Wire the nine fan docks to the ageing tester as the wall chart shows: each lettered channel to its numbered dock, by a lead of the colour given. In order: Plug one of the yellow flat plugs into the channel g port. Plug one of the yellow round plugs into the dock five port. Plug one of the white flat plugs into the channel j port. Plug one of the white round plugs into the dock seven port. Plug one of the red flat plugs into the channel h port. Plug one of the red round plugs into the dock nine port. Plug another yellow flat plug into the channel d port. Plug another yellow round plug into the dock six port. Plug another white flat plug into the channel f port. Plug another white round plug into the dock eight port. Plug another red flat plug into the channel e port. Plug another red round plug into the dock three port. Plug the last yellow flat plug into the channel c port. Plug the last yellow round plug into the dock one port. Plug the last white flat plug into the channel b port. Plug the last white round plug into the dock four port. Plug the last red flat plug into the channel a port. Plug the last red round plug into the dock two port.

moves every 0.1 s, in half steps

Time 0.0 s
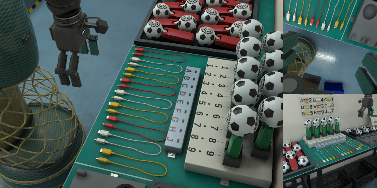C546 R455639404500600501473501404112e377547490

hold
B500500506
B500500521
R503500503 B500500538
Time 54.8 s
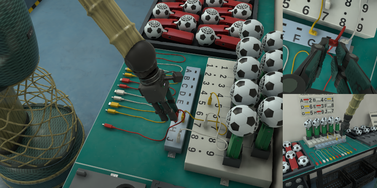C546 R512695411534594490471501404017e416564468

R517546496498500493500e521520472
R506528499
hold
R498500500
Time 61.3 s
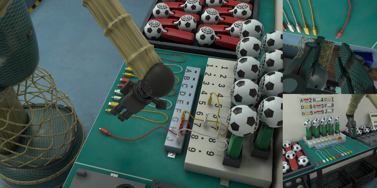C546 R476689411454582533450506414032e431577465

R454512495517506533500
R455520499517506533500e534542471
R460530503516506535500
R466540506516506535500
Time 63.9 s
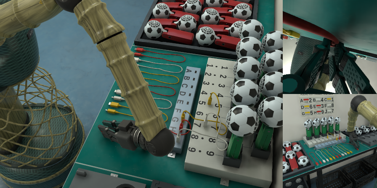C546 R460716414425540553442500419011e450608450

R504474499497500495500
R509446496496498491500
R509420496492498484500
R508408494489496479500e457418535
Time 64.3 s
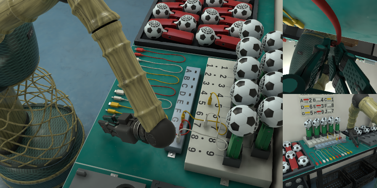C546 R462706413428547551443501418011e445598453

R511402490486494474500e449414539
R519406490486494472500e446418538
R532418485485494470500e449434531
R543434482485494468500e459448523
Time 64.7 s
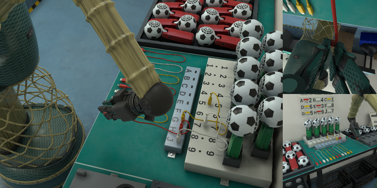C546 R467686410439567542447504415011e434581460

R555456478485494470500
R561472476483494469500
R561486476483494467500
R559492477483494467500
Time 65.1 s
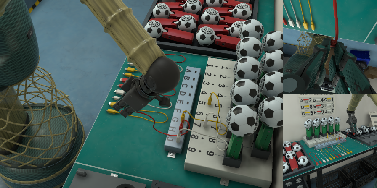C546 R480679405455584530452506412011e429575463

R559494479483494467500
R560494480484494465500e487486511
R560498480484494465500e489488512
R559498479483494467500e487488509
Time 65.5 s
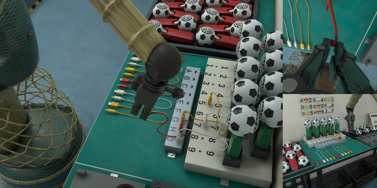C546 R491678401473594520457507410011e426572465

R559498477483494467500e486488505
R559500477484494465500e487488503
R561502478484494465500
R563502476483494467500
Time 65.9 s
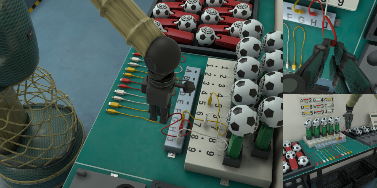C546 R506678395500600506464505407011e424570465

R568506475483494467500
R568512473484494465500
R564530472484496465500
R557550475485496468500
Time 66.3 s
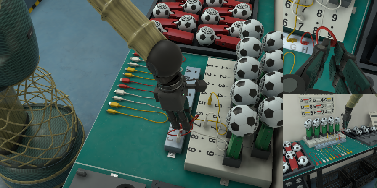C546 R519680390521598496468503405011e423571461

R543566484488496472500e508514465
R523572491491496479500
R511564497493498488500
R504550499
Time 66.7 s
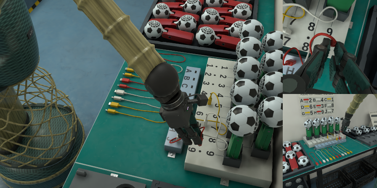C546 R528695386539591488471500404011e426574453

R504528501
hold
R498500501
hold
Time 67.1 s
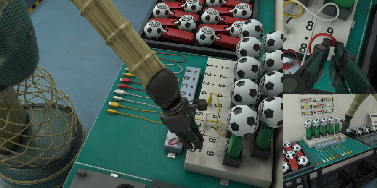C546 R528699386539591488471500404011e427576452

hold
hold
R504508509
R506516516
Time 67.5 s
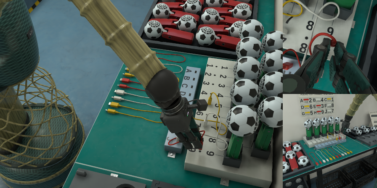C546 R528699387539591488471500404011e427576452

R503516511
R499512504
R498508500
R500508500
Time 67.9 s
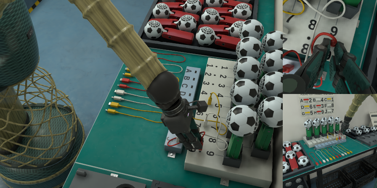C546 R529703388539591488471500404011e428577452

R501510502
R501512502
R501516502
R501520502502498500500
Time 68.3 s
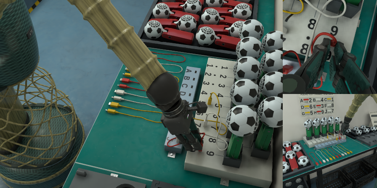C546 R529704388539591487471499404011e429578452

R501524502
R501526502
R501524502
hold
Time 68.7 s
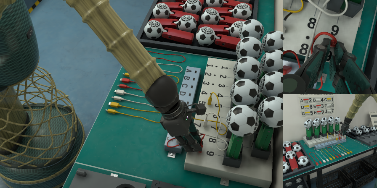C546 R529706388540591487471500404011e428578450

R501510502
R501504502
R501500502
R501498502
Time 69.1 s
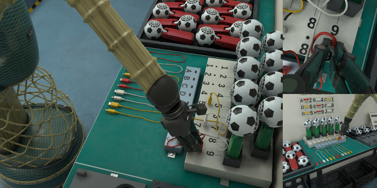C546 R529705388539591488471500404011e429578450

R500498502
hold
hold
R500498502500500500510
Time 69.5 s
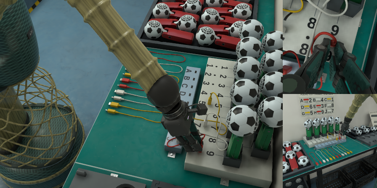C546 R529705388539591488472500404011e429578450

hold
hold
hold
R493486502
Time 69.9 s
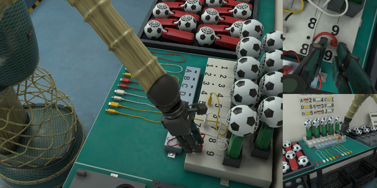C546 R529705388539591488471500404021e429578451

R482460506501500502500
R471432509502500509511e481472543
R464414514506500520500
R459418527509500531500
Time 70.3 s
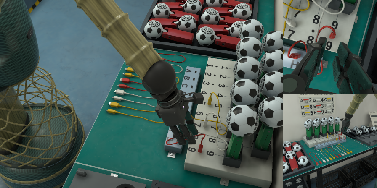C546 R523692390532594491472500404032e425572458

R449434541510500535500
R442458554512502538500
R442480560512502538500
R448496562512500538500e518512545
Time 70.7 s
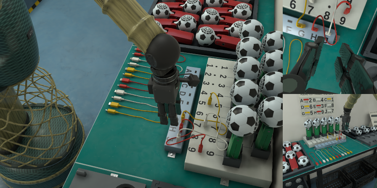C546 R511682400507600498471500404032e424570471

R451502560511500540500
R452502563511500540500
R453502561513500538500
R453502559513500538500
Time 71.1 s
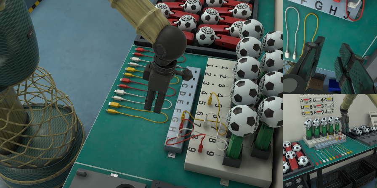C546 R501682412482598505471500404032e427573478

R453504557511500540500
R455504557511500540500
R455504557513500538500e524524520
R453504557513500538500
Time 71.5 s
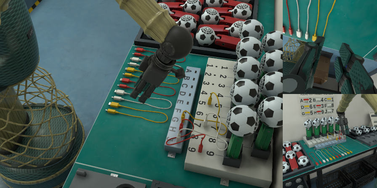C546 R490683426453587514472500404032e431577483

R453506559512500538500
R453510559512500538500
R451516558512502538500e514516491
R452532552512502538500e519520474
